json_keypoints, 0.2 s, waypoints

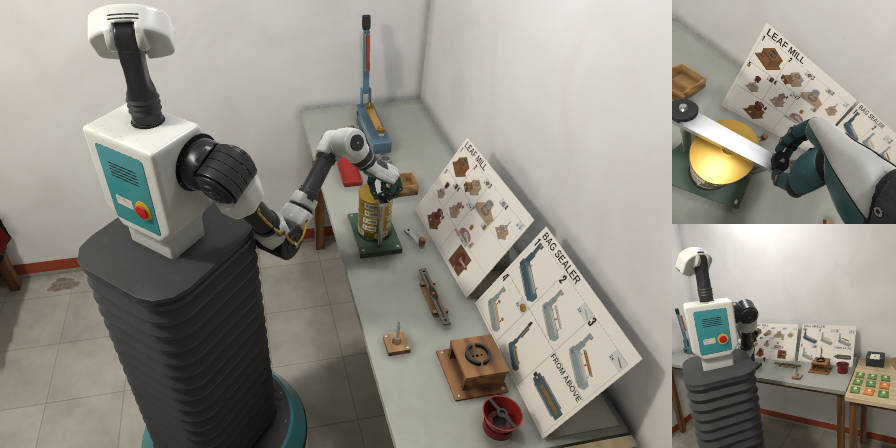R 497 -306 222, 0 1 -100, 62 -78 0, 23, tips 14 27 124, 24 65 125, 7 65 125, -9 40 59, -21 40 54. Base. Camera -682 -882 1215, 65 41 -65, 53 -85 0
{"arm": {"points": [496.4, -306.4, 341.6, 483.5, -289.0, 221.7, 510.0, -322.3, 221.6], "thumb": [14.4, 27.3, 124.0], "index": [24.4, 64.6, 125.4], "middle": [6.7, 65.2, 124.7], "ring": [-9.4, 40.5, 58.7], "little": [-21.1, 39.9, 53.7]}, "base": [0.0, 0.0, 0.000]}

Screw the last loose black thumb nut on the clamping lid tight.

{"arm": {"points": [498.3, -305.5, 342.4, 493.7, -284.9, 222.4, 501.8, -326.7, 222.4], "thumb": [14.8, 26.2, 124.0], "index": [24.4, 66.1, 125.4], "middle": [6.2, 66.2, 124.7], "ring": [-9.4, 40.5, 60.8], "little": [-20.7, 39.7, 54.0]}}
